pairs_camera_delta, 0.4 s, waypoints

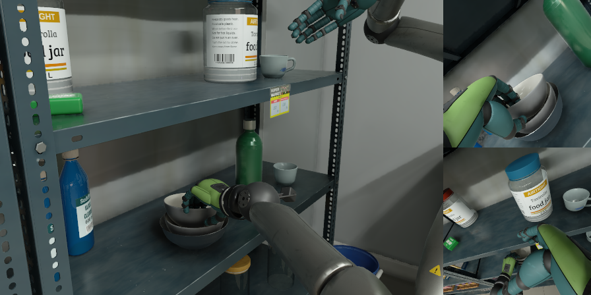R 188 -251 790, -62 68 -40, -57 -4 82, 96, tips 15 -12 123, 21 106 124, 4 106 125, -13 107 122, -28 104 102. L -38 150 879, -36 68 64, 43 73 -53, 17, tips 15 -30 123, 20 -62 125, 5 -61 124, -13 -63 121, -29 -60 109. Camera 474, 0 -96 -27

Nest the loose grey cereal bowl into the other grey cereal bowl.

R: position x=+0 y=+0 z=+0 | L: position x=+2 y=-9 z=-5 rotation rx=-0.2 ry=+0.1 rz=-0.1 grip=+30 thumb thumb_x=+0 thumb_y=+22 thumb_z=+2 index index_x=+1 index_y=-8 index_z=+0 middle middle_x=-1 middle_y=-9 middle_z=+1 ring ring_x=+0 ring_y=-10 ring_z=+0 little little_x=+4 little_y=-19 little_z=-1
